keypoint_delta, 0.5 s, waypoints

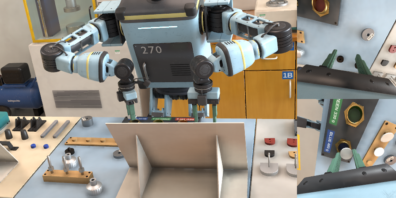R -170 793 1639, 0 100 0, 29 0 -96, 37. L 121 751 1447, -1 100 0, 96 1 -27, 58. Base. Camera 862, -5 41 91, 99 12 0

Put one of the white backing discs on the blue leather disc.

R505499511502500496500500505 L500501500
